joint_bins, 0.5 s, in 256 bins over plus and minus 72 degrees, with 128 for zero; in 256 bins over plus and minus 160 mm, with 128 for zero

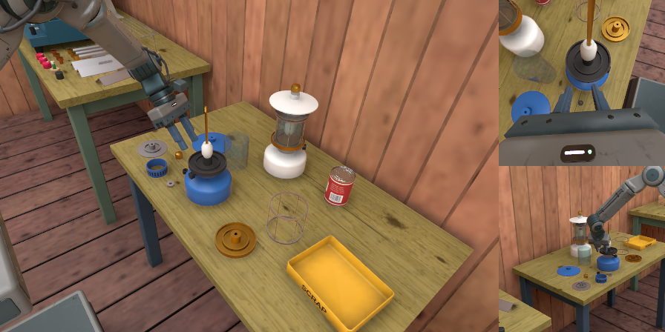R joints -7 45 19 95 -58 58 -54, 623 75 135, 21 -50 -84, -92 -39 0, 37. Torso joints 403. Base. Camera 257 -586 661, 52 58 -63, 77 -64 5

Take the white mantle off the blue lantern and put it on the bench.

141 116 129 132 130 124 109 86 128 128 128 128
